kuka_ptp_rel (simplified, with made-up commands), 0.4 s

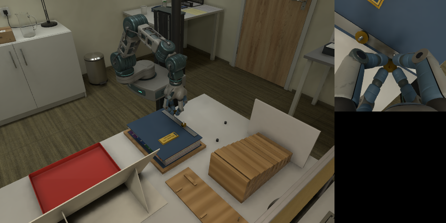R joints -9 -82 25 94 0 61 -163, 217 439 871, 0 0 -100, -28 -96 0, 19, tips 0 -19 157, 19 0 157, 0 19 157, -19 0 157. Torso joints 506. Base. Camera 929 1134 1597, -55 -59 -59, -72 69 -1

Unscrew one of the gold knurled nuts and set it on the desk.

PTP_REL {A1 -2.31, A2 0.19, A3 4.93, A4 -6.59, A5 0.05, A6 1.67, A7 17.13}
GRIP(3.5)
SET_thumb({thumb_x 0.0, thumb_y 4.2, thumb_z -2.3})
SET_index({index_x -4.8, index_y 0.0, index_z -2.9})
SET_middle({middle_x 0.0, middle_y -5.0, middle_z -4.0})
SET_ring({ring_x 5.8, ring_y 0.0, ring_z -3.9})
SET_torso({t1 0.9})
